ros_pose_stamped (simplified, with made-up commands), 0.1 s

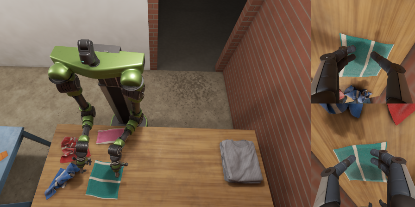R 549 -128 910, 20 0 -98, -97 14 -20, 35, tips 0 -26 146, 12 25 146, -12 25 146. L 549 128 910, 21 0 -98, 97 14 21, 34, tips 0 26 145, 12 -25 147, -12 -25 147. Base. Camera 637 420 2293, -45 -4 -89, -11 99 0
right_pose: {position: {x: 0.5491, y: -0.1279, z: 0.9097}, orientation: {x: -0.652, y: 0.751, z: -0.069, w: 0.076}}
right_gripper: {position: 0.0345}
right_thumb: {thumb_x: 0.0000, thumb_y: -0.0265, thumb_z: 0.1455}
right_index: {index_x: 0.0115, index_y: 0.0251, index_z: 0.1464}
right_middle: {middle_x: -0.0115, middle_y: 0.0252, middle_z: 0.1465}
left_pose: {position: {x: 0.5495, y: 0.1281, z: 0.9105}, orientation: {x: 0.652, y: 0.751, z: 0.070, w: 0.077}}
left_gripper: {position: 0.0344}
left_thumb: {thumb_x: 0.0000, thumb_y: 0.0262, thumb_z: 0.1454}
left_index: {index_x: 0.0115, index_y: -0.0252, index_z: 0.1466}
left_middle: {middle_x: -0.0115, middle_y: -0.0253, middle_z: 0.1466}
base: {forward: 0.0000, left: 0.0000, turn_left: 0.000}

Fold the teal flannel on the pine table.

right_pose: {position: {x: 0.5857, y: -0.1195, z: 0.8989}, orientation: {x: -0.659, y: 0.747, z: -0.057, w: 0.068}}
right_gripper: {position: 0.0346}
right_thumb: {thumb_x: 0.0000, thumb_y: -0.0266, thumb_z: 0.1455}
right_index: {index_x: 0.0115, index_y: 0.0252, index_z: 0.1463}
right_middle: {middle_x: -0.0115, middle_y: 0.0253, middle_z: 0.1464}
left_pose: {position: {x: 0.5863, y: 0.1217, z: 0.8997}, orientation: {x: 0.657, y: 0.749, z: 0.062, w: 0.066}}
left_gripper: {position: 0.0346}
left_thumb: {thumb_x: 0.0000, thumb_y: 0.0267, thumb_z: 0.1453}
left_index: {index_x: 0.0115, index_y: -0.0253, index_z: 0.1465}
left_middle: {middle_x: -0.0115, middle_y: -0.0254, middle_z: 0.1466}
base: {forward: -0.0001, left: 0.0000, turn_left: 0.000}
